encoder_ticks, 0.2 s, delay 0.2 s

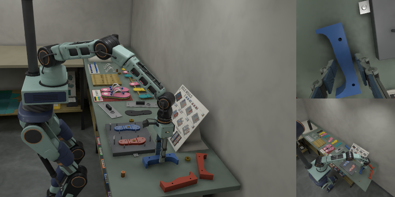R joints 46 67 7 60 -8 53 -42, 502 -440 772, -1 -1 -100, -5 100 -1, 43. Torso joints 351. Base. Camera 96 -1467 1559, 27 87 -41, 96 -27 8
2571,2812,2123,2731,1954,2654,1575,43,351,0,0,2048

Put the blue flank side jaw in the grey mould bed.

2571,2812,2123,2730,1954,2654,1575,17,351,0,0,2048
